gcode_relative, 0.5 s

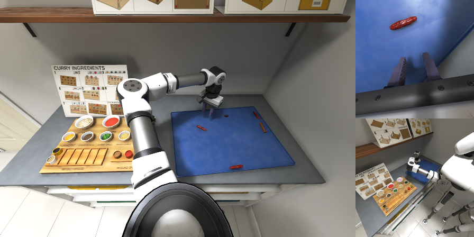R 759 -167 80, 0 0 -100, 62 78 0, 33. Base. Head 0 48. Camera 249 0 593, 67 0 -74, 0 -100 0

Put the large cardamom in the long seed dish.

G91 G1 X30.0 Y-106.6 Z-6.4 A-0.1 B0.6 C-30.2 S33.0
